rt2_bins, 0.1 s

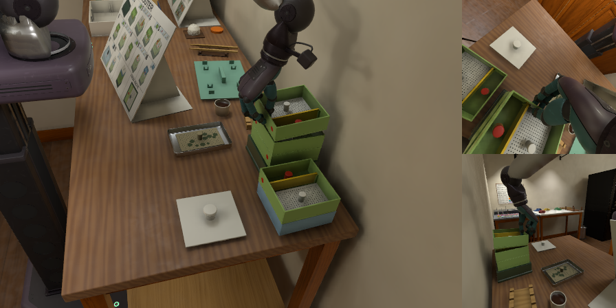R 529 -226 158, 35 4 -94, -94 -3 -35, 0, tips 15 40 124, 23 54 125, 5 53 124, -10 42 56, -22 42 51. Base. Camera 247 -830 625, 24 70 -67, 96 -27 6

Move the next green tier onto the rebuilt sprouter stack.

0 128 128 127 125 129 128 255 128 128 128 128 128 128 128 128 128 128 128 128 128 128 128 128 128 128
